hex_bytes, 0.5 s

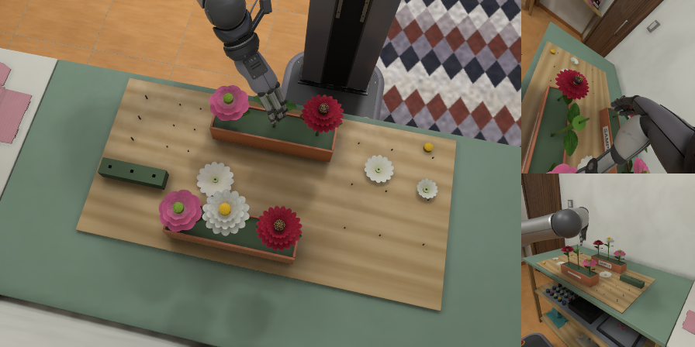R -3 825 449, 0 100 0, 58 0 -81, 81, tips 13 -22 97, 17 97 99, 3 97 100, -10 98 98. Base. Camera 1859, -1 95 32, 100 1 0

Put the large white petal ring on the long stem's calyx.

396836BCE8018024DC00080084D8397FF80A807800807816800800800800800800
